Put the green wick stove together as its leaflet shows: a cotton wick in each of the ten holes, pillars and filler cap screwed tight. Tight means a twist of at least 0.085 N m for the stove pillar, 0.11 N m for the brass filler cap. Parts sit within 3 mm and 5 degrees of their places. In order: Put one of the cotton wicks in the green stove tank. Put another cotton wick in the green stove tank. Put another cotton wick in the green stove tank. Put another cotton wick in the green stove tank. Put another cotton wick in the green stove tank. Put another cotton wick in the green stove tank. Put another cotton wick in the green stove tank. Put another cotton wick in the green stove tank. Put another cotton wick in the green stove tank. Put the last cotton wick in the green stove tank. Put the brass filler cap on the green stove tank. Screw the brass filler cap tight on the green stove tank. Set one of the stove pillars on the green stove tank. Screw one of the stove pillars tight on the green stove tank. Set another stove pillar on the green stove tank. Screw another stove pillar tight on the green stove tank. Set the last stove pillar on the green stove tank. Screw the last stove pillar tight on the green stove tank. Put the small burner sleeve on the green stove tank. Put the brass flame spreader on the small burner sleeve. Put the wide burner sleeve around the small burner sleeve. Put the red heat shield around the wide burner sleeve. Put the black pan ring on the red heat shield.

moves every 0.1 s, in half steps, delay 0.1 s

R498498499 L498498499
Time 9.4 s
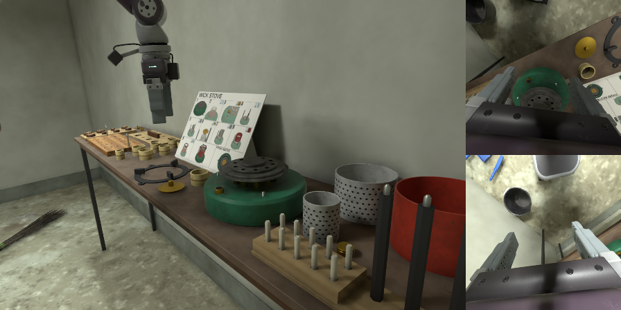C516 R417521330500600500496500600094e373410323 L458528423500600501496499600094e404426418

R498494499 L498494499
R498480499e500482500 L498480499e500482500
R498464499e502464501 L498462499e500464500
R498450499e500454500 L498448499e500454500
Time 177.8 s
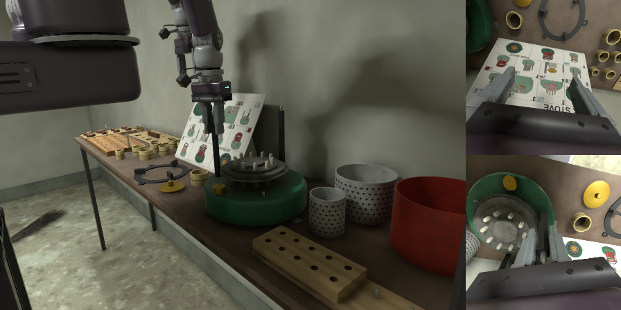C516 R486542442500600500409500542023e473427405 L463508511500600500440500580094e431405469

R500500497501376502500
R497498497501378502500
R499498498500376500500
R500498497500376500500
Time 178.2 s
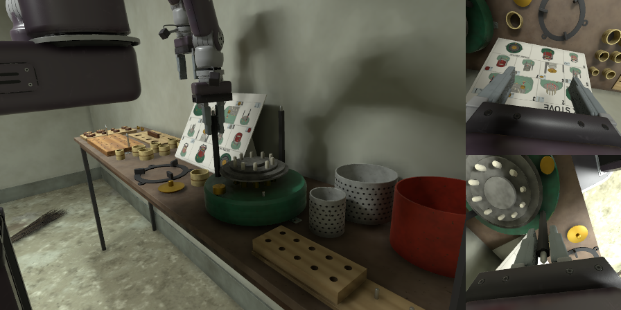C516 R486542442500600500410500456023e473427406 L463508511500600500440500580094e431405469

R500498497500376500500
R500498497501376502500
R499498498501376502500
R500498497502378499500
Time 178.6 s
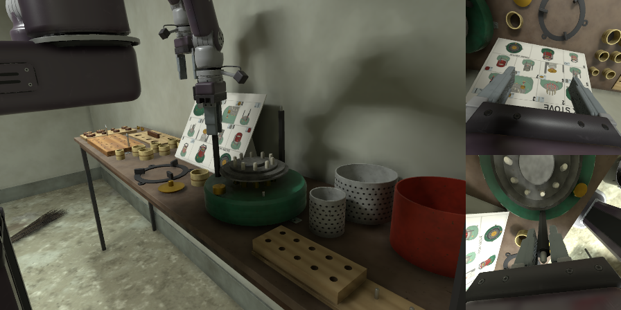C516 R486542442499600500479499402023e473427406 L463508511500600500440500580094e431405469

R500498497502380499500
R499498496501398502500
R497498497501420502500
R500498497500448500500
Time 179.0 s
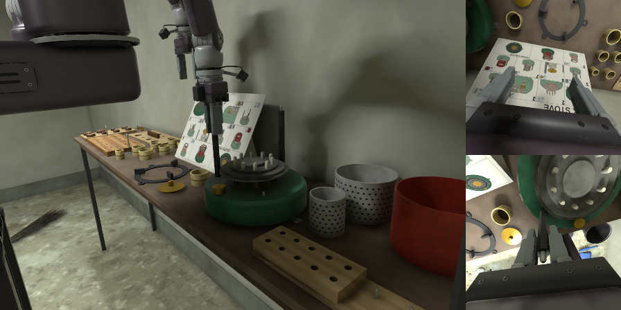C516 R486542442500600500555500416023e473427406 L463508511500600500440500580094e431405469

R500498497500468500477
R500500497500486500500
hold
hold
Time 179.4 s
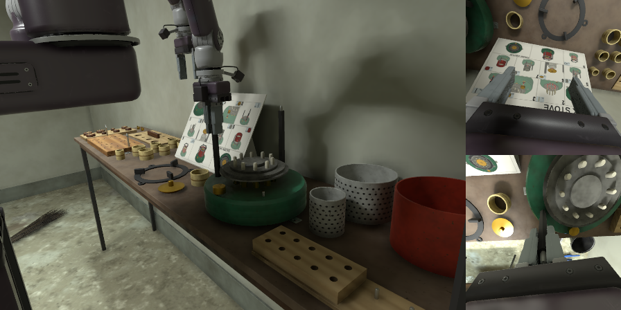C516 R486542442500600500571500430015e473427406 L463508511500600500440500580094e431405469

R500500497500508500500
R500500497500548500500
R500500497500594500500e498506494 Le503502500
R500500497499618498500
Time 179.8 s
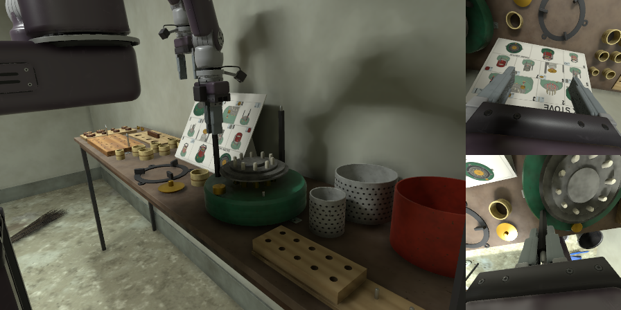C516 R486542442500600500544500410015e473427405 L463508511500600500440500580094e431405469

R500500497499620498500
R500500497499620498500
R500500497499622498500
R499500496499620498500
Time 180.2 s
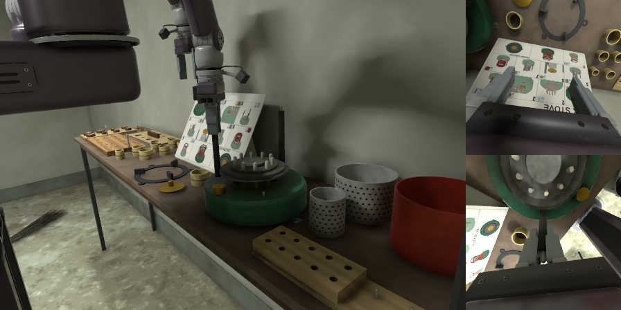C516 R486542442500600500469500405015e473427405 L463508511500600500440500580094e431405469

R499500496499622498500
R499500496499620498500
R499500496497620500500
R499500496497622500500
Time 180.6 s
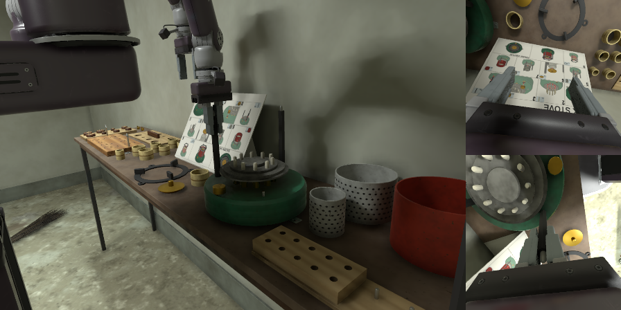C516 R486542442500600501407500463015e472427405 L463508511500600500440500580094e431405469

R499500496497622500500
R499500496498622501500
R499500496498622501500
R499500496498622501500
